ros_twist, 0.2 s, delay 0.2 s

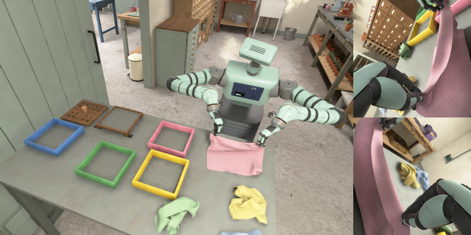R 590 -120 125, 23 0 -97, 75 64 17, 0, tips 9 35 105, 15 38 104, 4 44 106. L 589 110 125, 22 0 -97, -75 64 -17, 0, tips 16 -40 104, 17 -48 105, 4 -33 101. Base. Camera 1404 -91 858, -74 -22 -63, -32 94 4

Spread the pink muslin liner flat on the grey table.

right_twist: {linear: {x: -0.068, y: 0.000, z: -0.073}, angular: {x: 0.03, y: 0.10, z: 0.00}}
right_gripper: {position: 0.000}
right_thumb: {thumb_x: 0.000, thumb_y: 0.000, thumb_z: 0.000}
right_index: {index_x: 0.000, index_y: 0.000, index_z: 0.000}
right_middle: {middle_x: 0.000, middle_y: 0.000, middle_z: 0.000}
left_twist: {linear: {x: -0.067, y: 0.000, z: -0.071}, angular: {x: -0.01, y: 0.13, z: 0.00}}
left_gripper: {position: 0.000}
left_thumb: {thumb_x: 0.000, thumb_y: 0.000, thumb_z: 0.000}
left_index: {index_x: 0.000, index_y: 0.000, index_z: 0.000}
left_middle: {middle_x: 0.000, middle_y: 0.000, middle_z: 0.000}
cmd_vel: {linear: {x: 0.000, y: 0.000}, angular: {z: 0.00}}
